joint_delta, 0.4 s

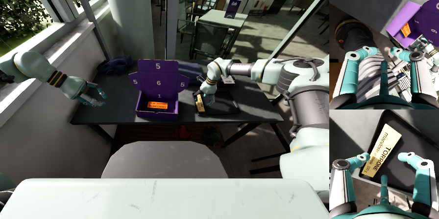R joints 91 34 -115 77 -106 78 -73, 574 -256 845, 0 0 -100, 4 -100 0, 72, tips 0 -44 146, 38 22 146, -38 22 147. L joints 105 74 -110 107 -78 75 -18, 432 301 999, 4 -57 -82, 93 -27 24, 35, tips 0 25 147, 22 -13 146, -22 -13 147. Torso joints 377. Base. Camera 99 1 1401, 58 0 -82, 0 -100 0

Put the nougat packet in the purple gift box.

R482495501489496485504501t500500500i500500500m500500500 L500500500500500500500501i500500500m500500500
